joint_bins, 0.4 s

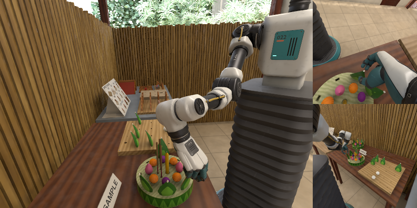R joints 47 -9 51 16 -103 -76, 535 -105 107, -17 -27 -95, 0 96 -27, 27, tips 16 26 124, 24 68 125, 6 68 125, -10 40 66, -21 40 59. Torso joints 448. Base. Camera 888 131 493, -62 -71 -33, -74 67 -4

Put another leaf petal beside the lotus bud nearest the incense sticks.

129 144 166 145 103 170 71 128 128 128 128 128 128 128 128 128 128 128 128 128 128 128 128 128 128 128
